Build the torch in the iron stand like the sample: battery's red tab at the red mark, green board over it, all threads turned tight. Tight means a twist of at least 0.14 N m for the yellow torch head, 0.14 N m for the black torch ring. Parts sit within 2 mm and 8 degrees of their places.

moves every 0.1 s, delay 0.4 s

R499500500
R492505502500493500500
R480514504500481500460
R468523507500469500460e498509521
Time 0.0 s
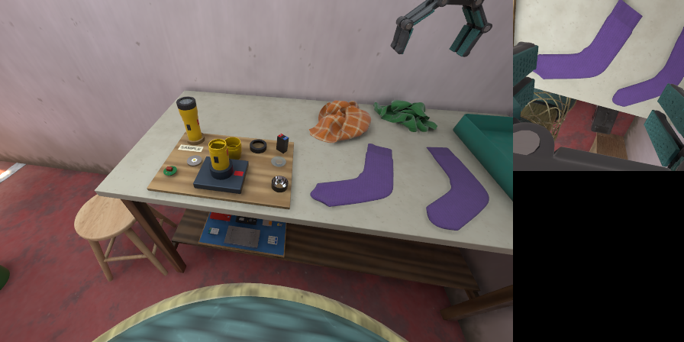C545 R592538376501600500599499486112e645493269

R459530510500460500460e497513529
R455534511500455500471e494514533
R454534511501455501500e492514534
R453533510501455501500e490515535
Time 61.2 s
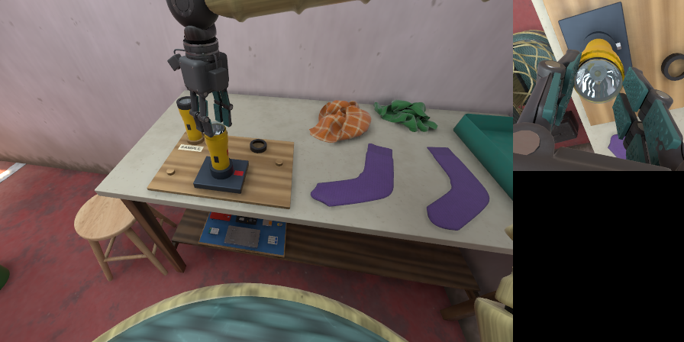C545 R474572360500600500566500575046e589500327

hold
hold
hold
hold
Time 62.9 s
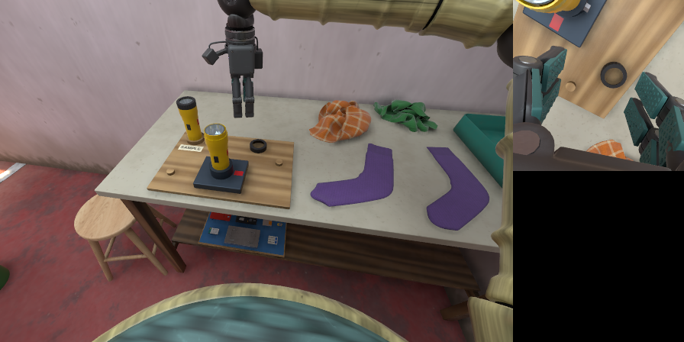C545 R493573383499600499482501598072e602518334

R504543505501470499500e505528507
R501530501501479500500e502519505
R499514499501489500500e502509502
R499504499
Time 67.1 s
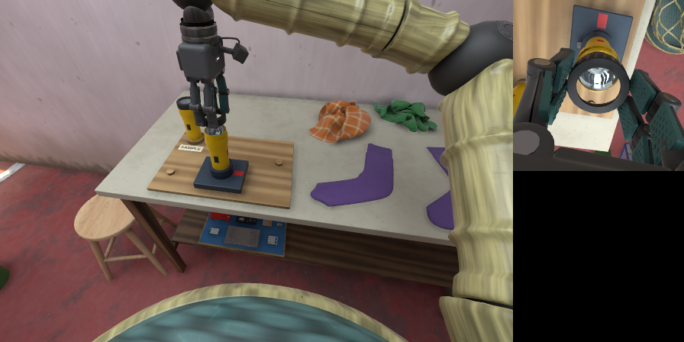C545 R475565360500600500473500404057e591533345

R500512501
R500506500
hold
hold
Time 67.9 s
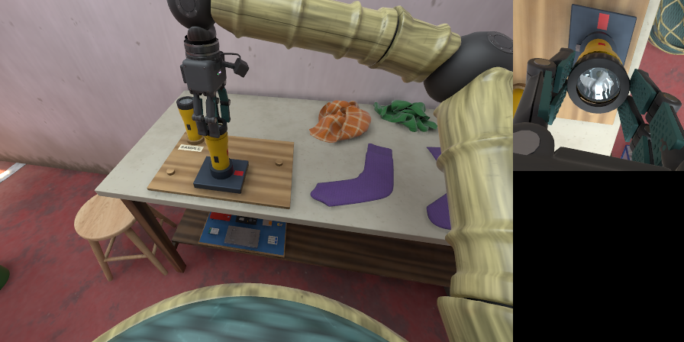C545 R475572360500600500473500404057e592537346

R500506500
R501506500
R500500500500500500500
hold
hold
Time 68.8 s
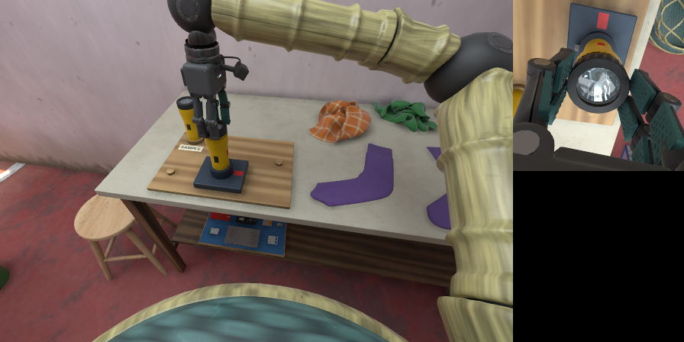C545 R474573360500600500473500404057e592537346

R500500500500544500500
R500500500500551500500e502479491
R500500500500551500500e501480491
R500500501500552500500e500479491
R499500501500554500500
R499500501499554500500e499475488
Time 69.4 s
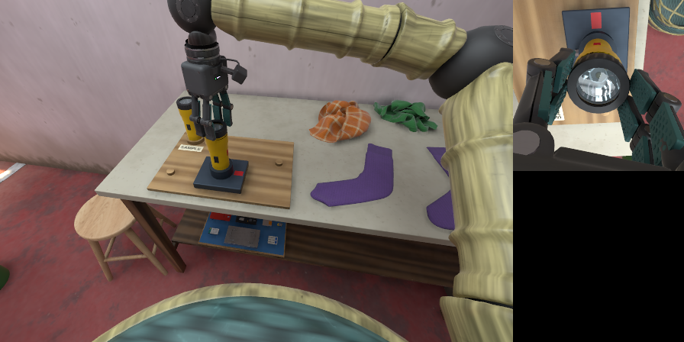C545 R474574360500600500443500418057e593533345

R499500501499554500500e498476488
R499500501500554500500e498475487
R499500500500554500500e497474486
R499500501500554500500e495473485
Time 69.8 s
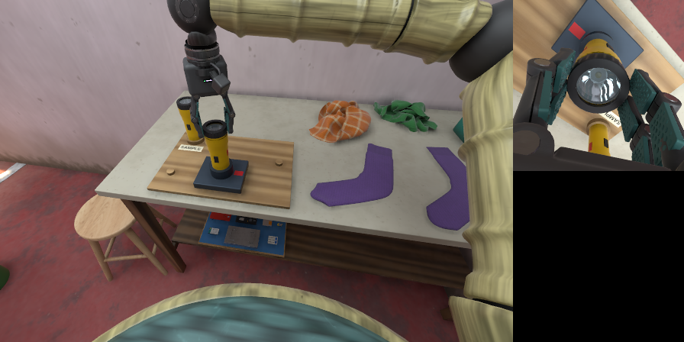C545 R474574360500600500402500483057e593524341

R499500501500555499500e494472484
R499500500500555499500
R499500500499556500500e491471481
R499500500499556500500e490472482
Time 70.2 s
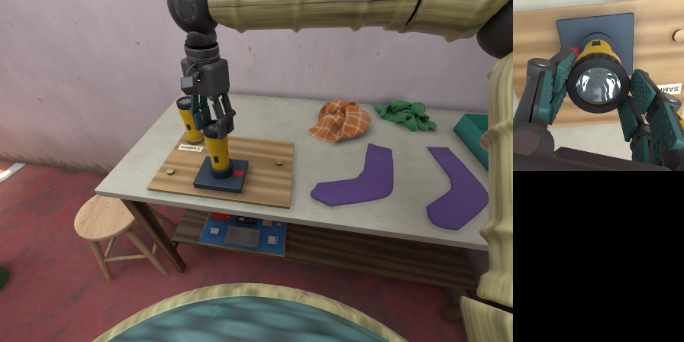C545 R474574360499600500420500560057e592513335

R500500500499557500500e487470480
R500500500499557500500e485470478
R499500500499557500500e483471477
R499500500499557500500
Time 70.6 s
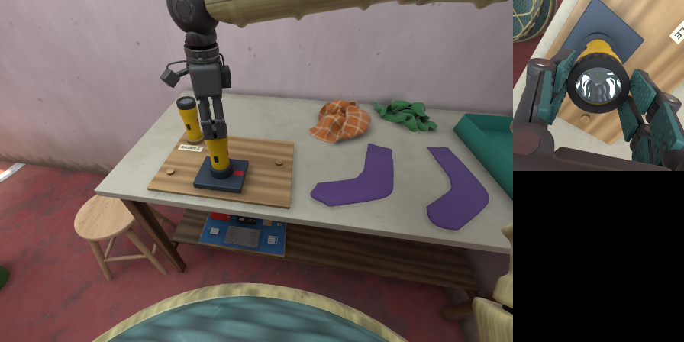C545 R474574360500600501491499600057e589500327

R499500500498556500500e479471475
R499500500499557500500e479474474
R500500500499557501500
R500500500500556501500e473474470
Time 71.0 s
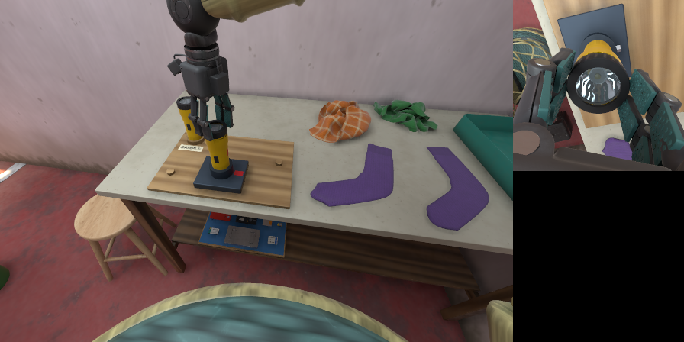C545 R474574360500600501570499571057e583487317

R499500500500556500500
R499500500500556500500e466476468
R499500499500557500500
R500500499500557500500e461481466
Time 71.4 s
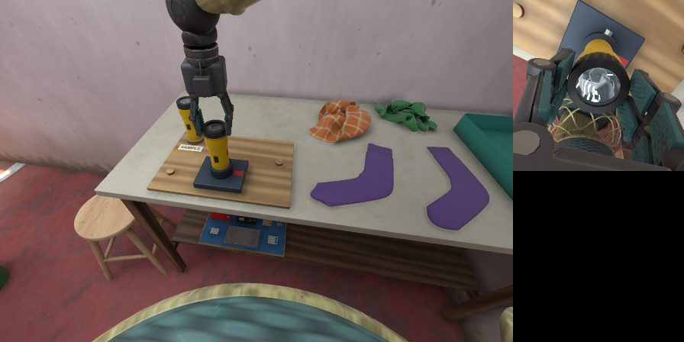C545 R474574360500600500600500492057e572474305

R500500499500556499500
R500500500500557499500e455487467
R500500499500557499500
R500500500499550499500e458494471
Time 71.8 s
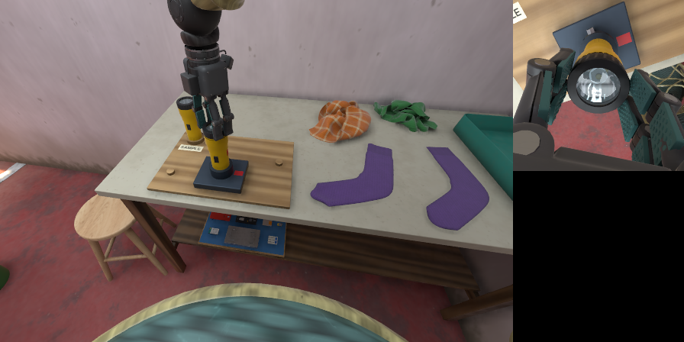C545 R475574360500600499559499419057e557464291

R500500500499528499500
hold
hold
R500500500500500500511
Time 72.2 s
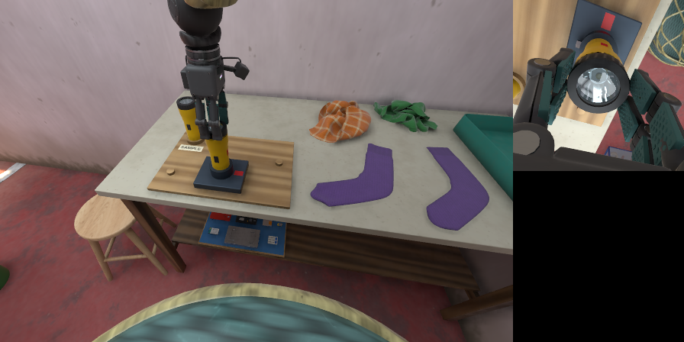C545 R475574360499600500477500403057e539458276

hold
hold
hold
R499500500500499500500
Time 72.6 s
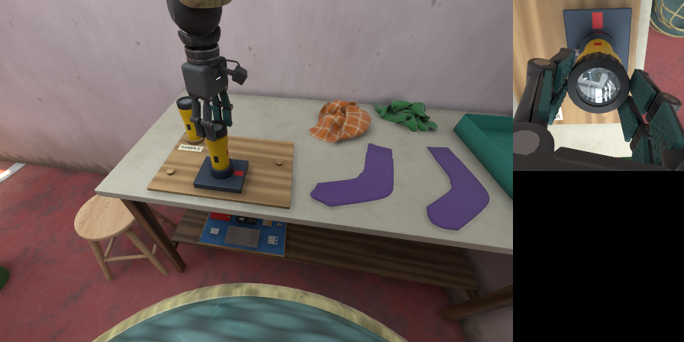C545 R475574360500600500453500412057e532457272

R499500500500482500500
R500500500500458500500e537504524
R501500500500445500500
R501500500500441500500e549512535
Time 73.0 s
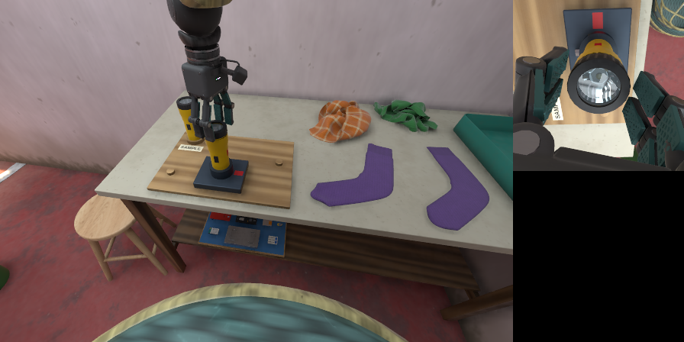C545 R475574360500600500453500412068e532457272

R499499499500441500500
R499500501500441500500e544519536
R500500501500441500500
R500500500500441500500e538525535
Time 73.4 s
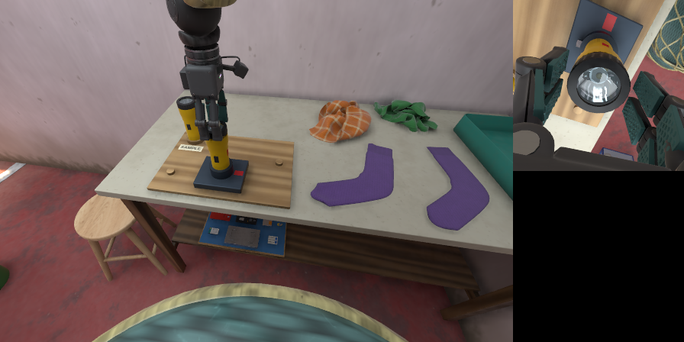C545 R475574360500600500504500400068e544459281

R499500499500441500500
R500501500500441500500e532529534
R500501500500442500500
R500501500500441500500e526532531
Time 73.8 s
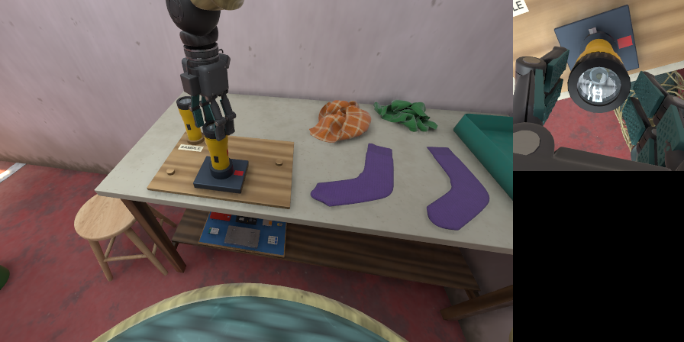C545 R475574360500600500581500441068e563467296

R499500500500441500500
R499500500500441500500e520533528
R499500500500442500500
R500501500500443500500e515532523
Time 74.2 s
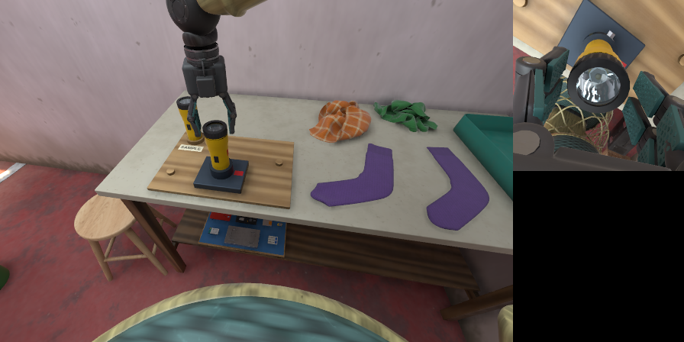C545 R475574360500600500597500526068e577479310

R500501499500444500500
R500501499500444500500e511531521
R499500499500445500500
R500501500500445500500e507530518
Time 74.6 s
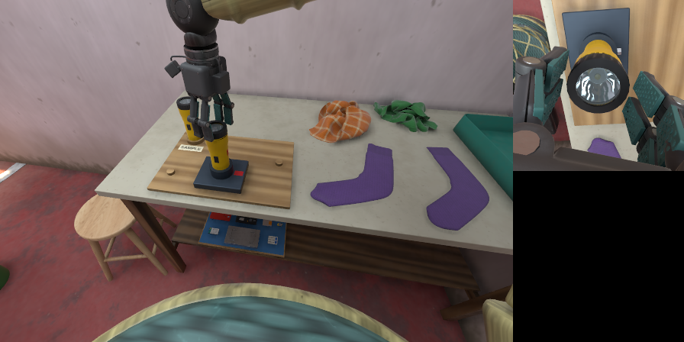C545 R474574360500600500540500592068e586493322

R500500500500446500500
R500500500500446500500e504528515
R499500500500447500500
R500501500500447500500e502525513
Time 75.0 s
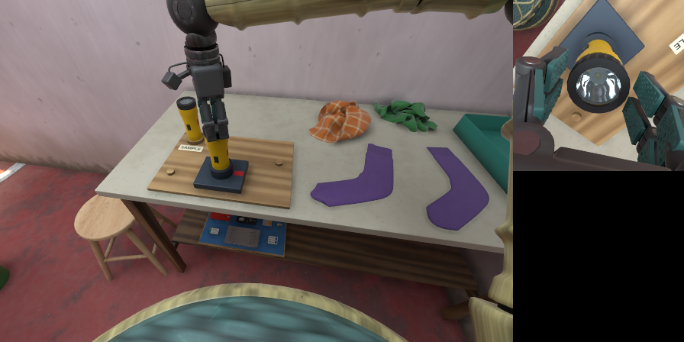C545 R474574360500600500467500595068e591506331

R500500500500446500500e502526513
R500501499500446500500e501526512
R500501500500446500500e500525511
R500500500500447500500e499523510
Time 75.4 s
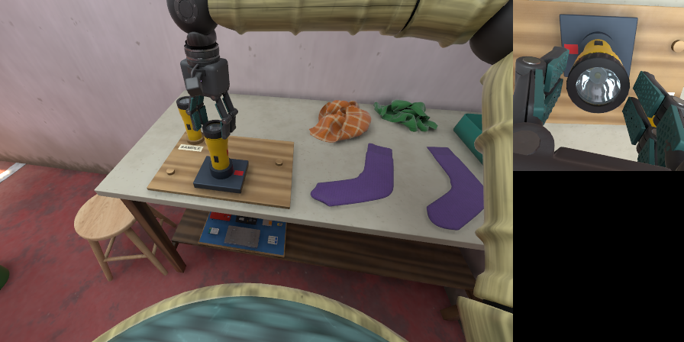C545 R474574360500600500408500540068e593518338

R500500500500447500500e500521509
R500500499500452500500e499519508
R500500499500463500500
R500500500500477500485
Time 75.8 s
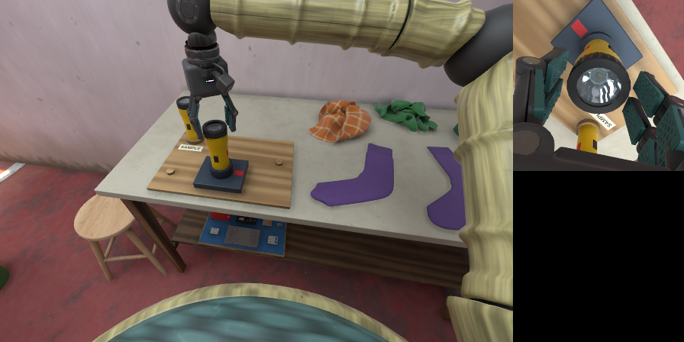C545 R474574360500600500413500451068e593529343

R499500500500490500500
hold
hold
R500500500500512500500e501499499
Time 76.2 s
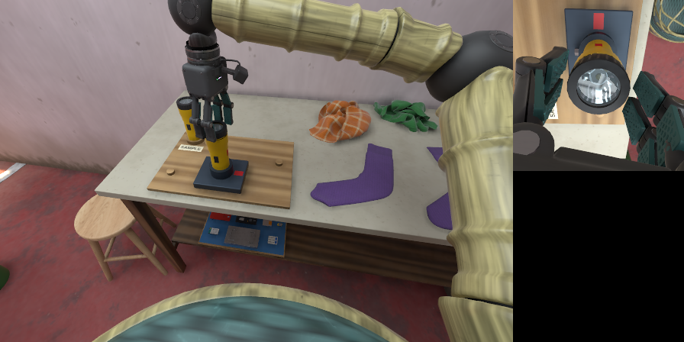C545 R475574360500600499464499407068e592537346

R500500500500532500494e502491496
R499500500500547500500e502482493
R499500500500552500500e502478491
R499500501500553500500e501478491
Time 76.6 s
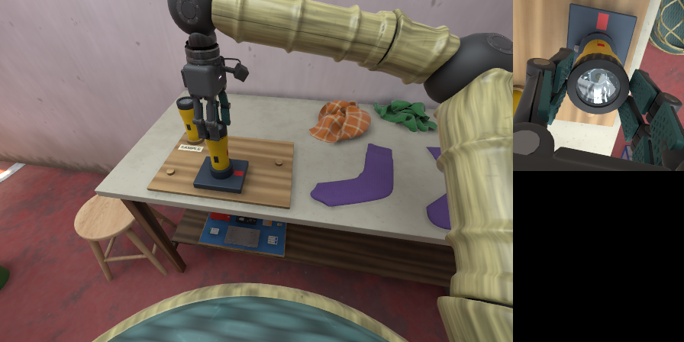C545 R474574360500600499473499404058e592537347

R499500501500553500500
R499500501500554500500e500476489
R499500501500555500500
R499500501500555500500e498475488
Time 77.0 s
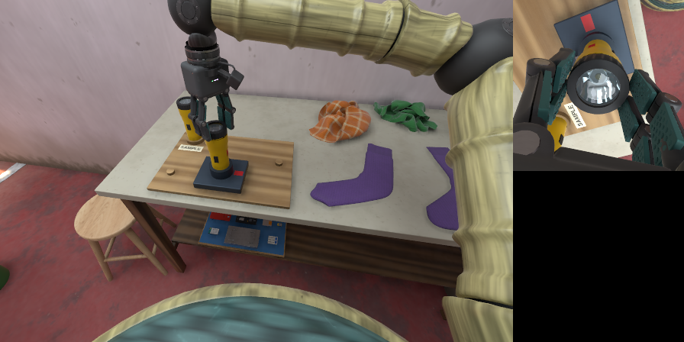C545 R474574360500600500422500437058e593531344

R500500501500554499500
R500500501500554500500e496474486
R500500501500554500500
R500500501499554499500e493473484
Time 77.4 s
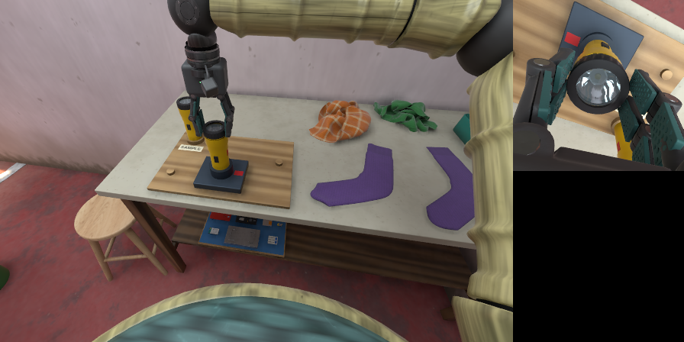C545 R474574360499600500401499513058e593520339

R500500501499555499500e492474484
R500500501499554500500
R500500500499555499500e489470481
R500499500499556499500
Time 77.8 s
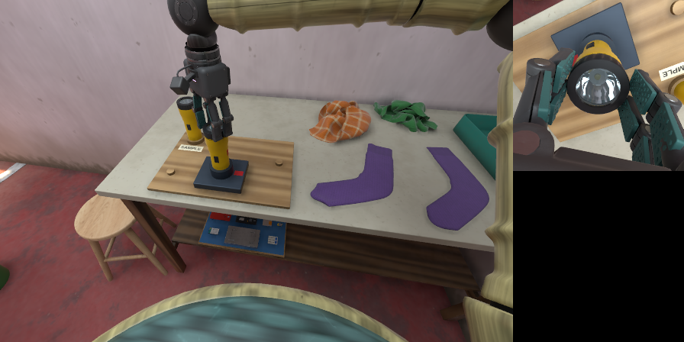C545 R474574360499600500442499582058e592509333

R500499500499557499500e485470478
R500499500499557500500
R500499500499556500500e482471475
R500499499500557500500e479471474
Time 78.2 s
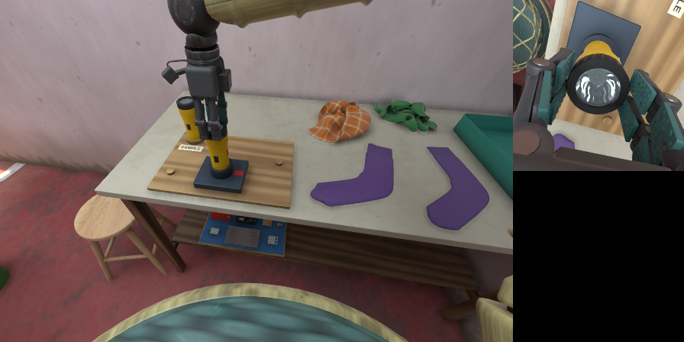C545 R474575360499600501521500598058e588497325

R500499499500557500500
R500499499499557500500e473471470
R499499499499557500500e471473470
R499499499500557500500e468474468
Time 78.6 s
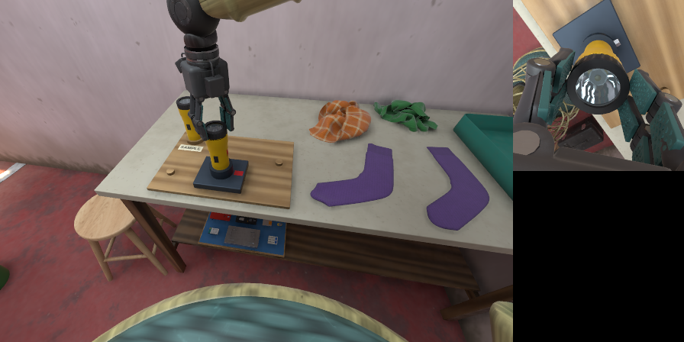C545 R474575360500600500588500547058e581483315

R499499499500556500500
R499499499500557500500e462478466
R499499499500557500500
R499499499500556500500e458484466
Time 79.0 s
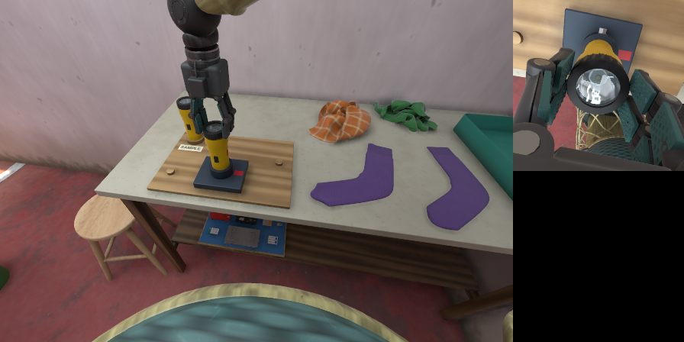C545 R475575360500600500596500473058e569471302

R499499499500556499500
R499499500499556499500e453491468
R499499500499541499500
R499498500500519500500
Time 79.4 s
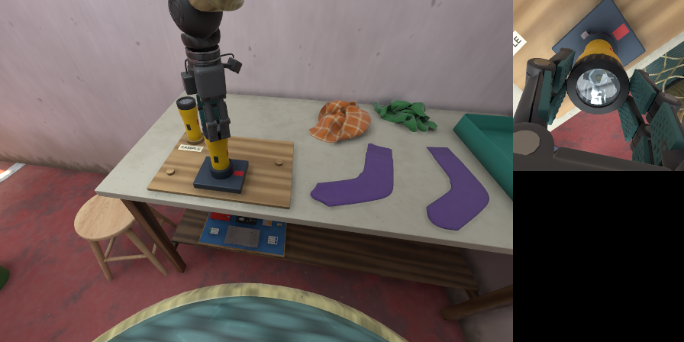C545 R475575360499600500532500405058e553461287

hold
hold
R499498500500499500511
hold
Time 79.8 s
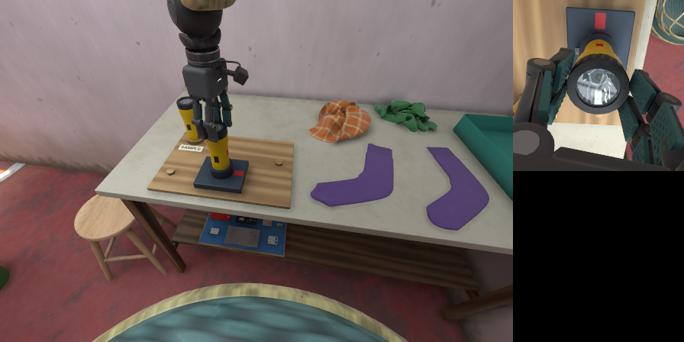C545 R475575360500600500457500410058e535458274

hold
hold
R500501500500494500500
R500501500500473500500e526504518
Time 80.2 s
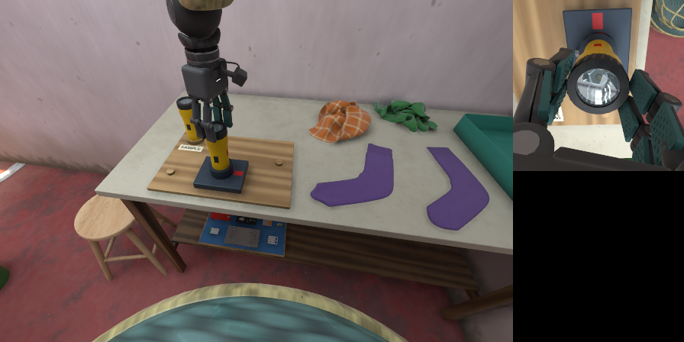C545 R475575360500600500453500412063e533457273

R500500500500451500500
R501500501500442500500e548511535
R500500500500441500500
R499500500500441500500e544518537
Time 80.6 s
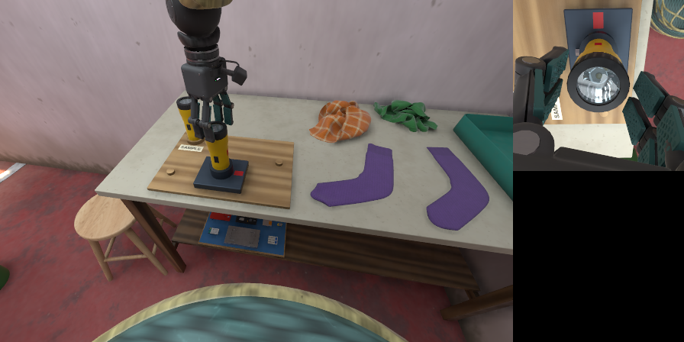C545 R475575360500600500456500410069e534457274

R500500500500441500500
R500500500500442500500e538524535
R499500499500441500500
R500500500500442500500e532529534
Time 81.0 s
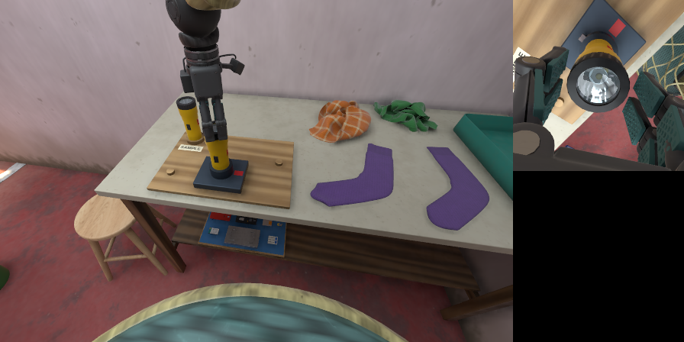C545 R475575360500600500535500406069e553462288

R500500500500442500500
R500501501500441500500e526532531
R499501500500442500500e523533530
R499501500500442500500
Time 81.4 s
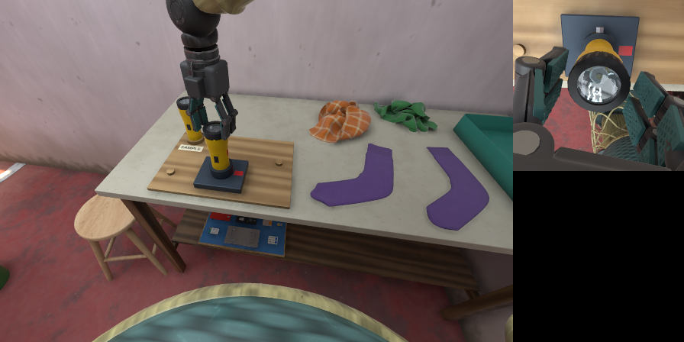C545 R474575360500600500595500470069e570472303

R500500500500444500500e517531524
R500500499500445500500e515532524
R500501500501444500500
R500501500501443500500e510530521
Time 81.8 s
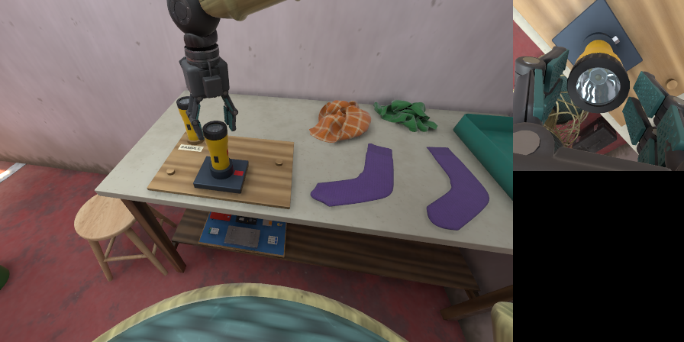C545 R474575360500600500584500555069e582485316

R499500499500444500500
R500500500500445500500e507530518
R500500500500447500500
R500501500500447500500e504528516
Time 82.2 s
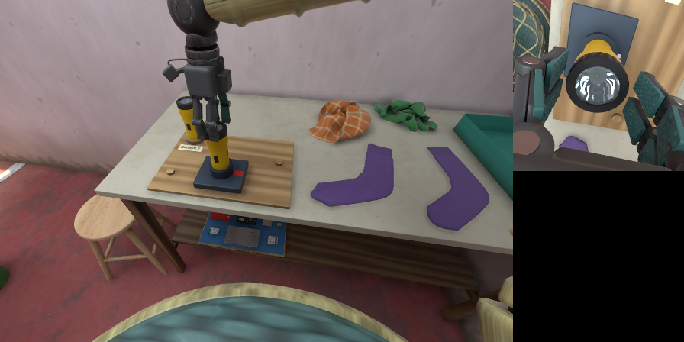C545 R474575360500600500513500599069e589498326

R499500500500446500500e502528516
R500501500501446500500
R500501499501447500500e502524512
R500500499500447500500e501527513
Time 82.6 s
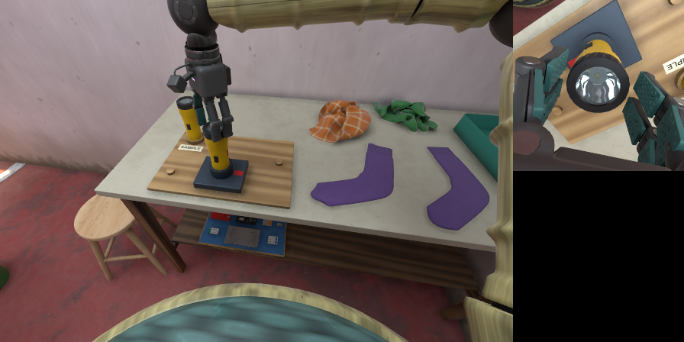C545 R474574360500600500435500576069e592511334

R500501500500446500500
R500501500500446500500e499523510
R500499499500446500500e498523510
R500500500500447500500e498522509
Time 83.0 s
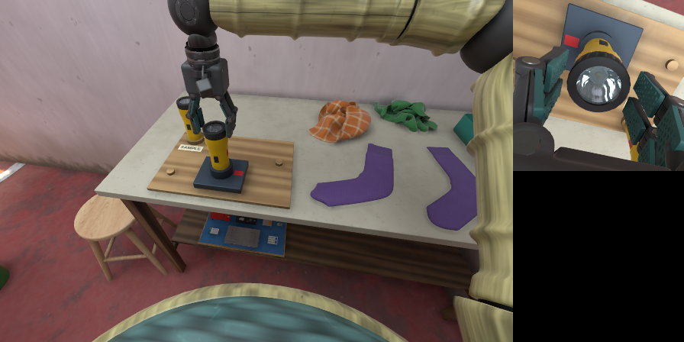C545 R474574360500600500400500505069e593522340

R500501500501455500500e497520508
R500500500500467500485
R500500500500481500500
R500500500500493500500
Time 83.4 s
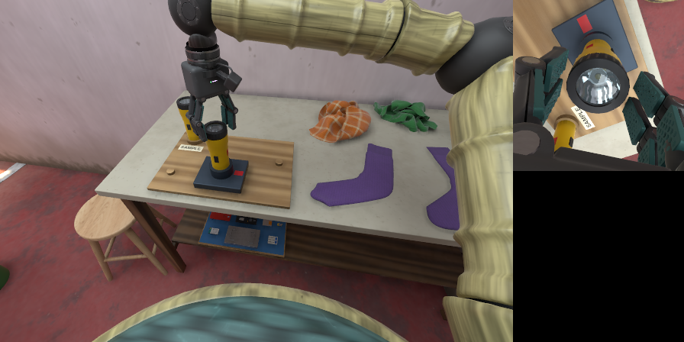C545 R474574360500600500428499431069e593533345

hold
R500501500500502499500
R500501500500518499495e500494498
R500501500500539500500e502487495
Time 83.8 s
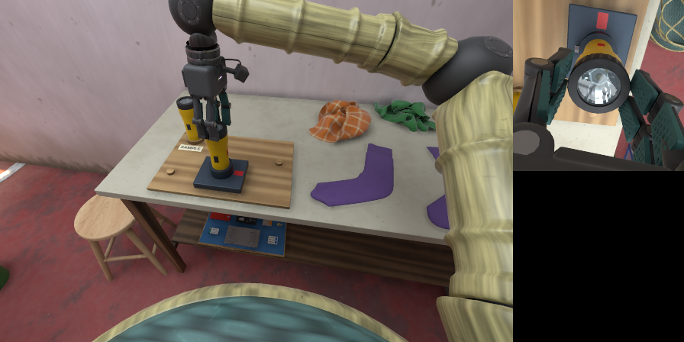C545 R474574360500600500472499404058e592539347

R500501500500550500500
R500501500500553499500e502477491
R500501500500553499500e501479491
R500501501500553500500e500478490
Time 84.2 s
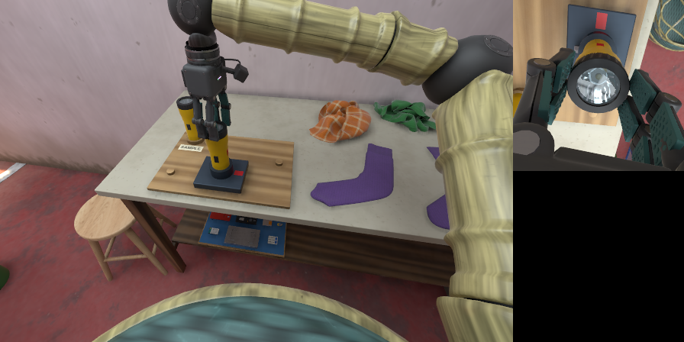C545 R474574360500600499463499407058e592538347

R499501501500554500500e499476489
R499501501500554499500e499476489
R499500501499553500500
R500500501499555500500e498474487
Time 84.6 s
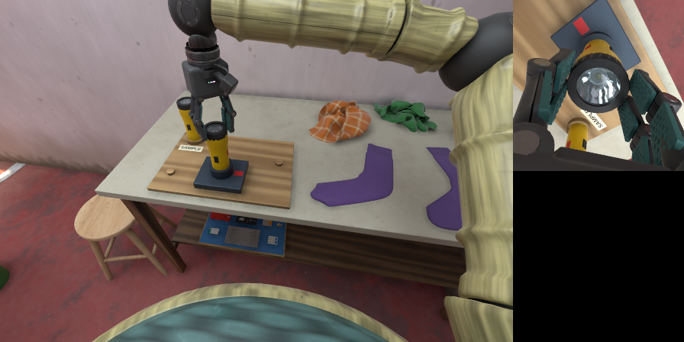C545 R474575360500600500409500459057e593529343

R500500501500555499500e496474486
R500500501500556499500
R500500500500556499500e493471483
R500500500500556499500
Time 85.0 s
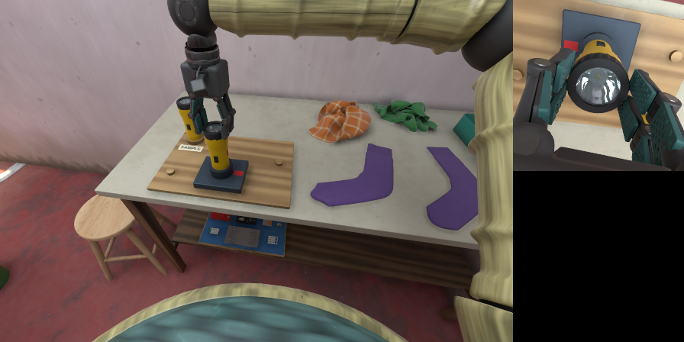C545 R474575360500600500404500528058e593518338

R500500500499555499500e490471482
R500500500499555499500
R500500500499556500500e487471480
R500500500499556500500
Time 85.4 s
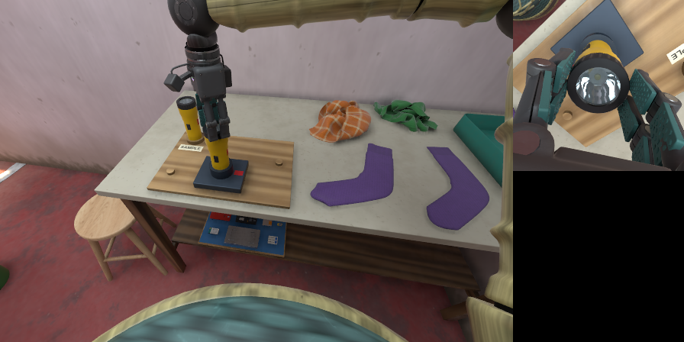C545 R474574360499600501466499594057e591507331

R500500500499555500500e484472478
R500500500499555500500
R500500500499555500500e480472476
R499500500499555500500
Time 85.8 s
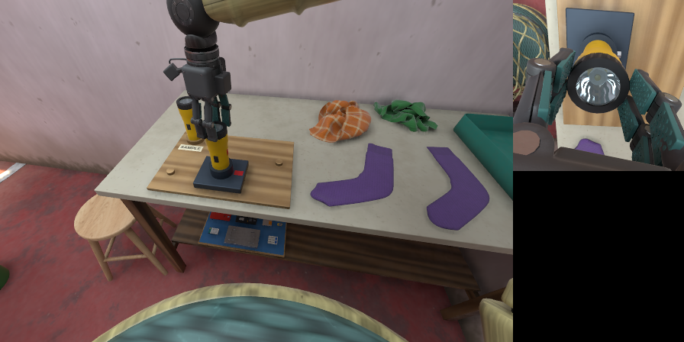C545 R474575360500600501547499588057e587493323

R500499500499554501500e477473473
R500499499500555500500e475475471
R500499499500555500500
R500499499500555500500e468476468
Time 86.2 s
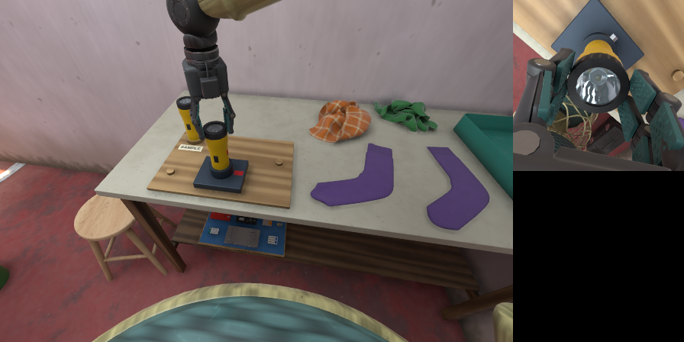C545 R474575360501600500597499523057e578481312

R499499500500551500500
R499499500500542500500e472484475
R500499500501532500500
R500499500500527500500
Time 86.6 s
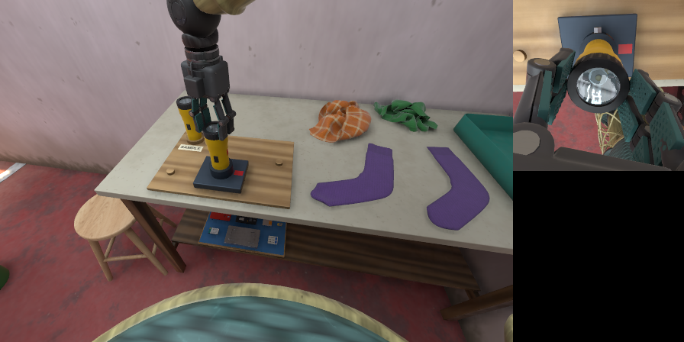C545 R475575360500600499583499444057e567469299

R500499500500523499500e483494487
R499499500500517499500
R500499500500512500500
hold
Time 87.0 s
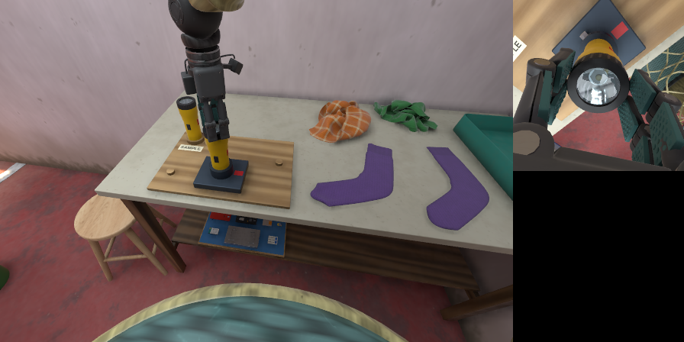C545 R475575360500600499532500405057e554462289

R500499500
hold
hold
hold
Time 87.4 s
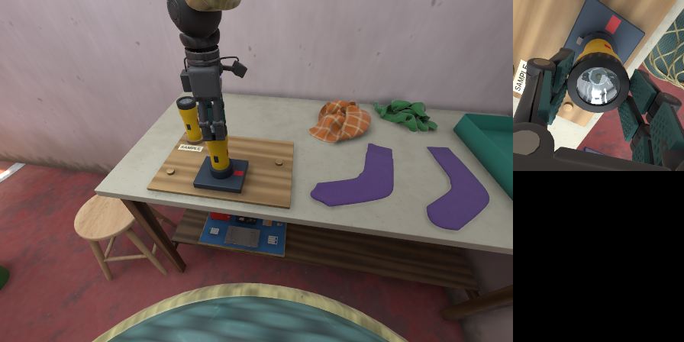C545 R475575360500600499506499400058e549460285

hold
hold
hold
R500498500500502500511
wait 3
